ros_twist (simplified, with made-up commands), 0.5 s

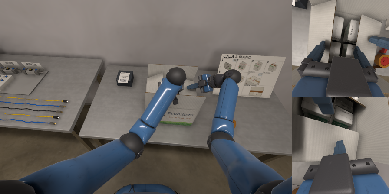R 653 -261 218, 33 67 -67, 84 12 53, 0. L 609 -130 253, 49 -4 -87, -9 -100 -1, 94. Base. Head 0 52. Camera 104 -2 816, 62 0 -78, 0 -100 0

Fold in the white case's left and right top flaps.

right_twist: {linear: {x: 0.021, y: -0.050, z: 0.011}, angular: {x: 0.00, y: 0.00, z: 0.00}}
right_gripper: {position: 0.000}
left_twist: {linear: {x: -0.002, y: -0.040, z: -0.086}, angular: {x: 0.02, y: 0.13, z: 0.00}}
left_gripper: {position: 0.094}
cmd_vel: {linear: {x: 0.000, y: 0.001}, angular: {z: 0.004}}
head: {pan: 0.00, tilt: 0.00}
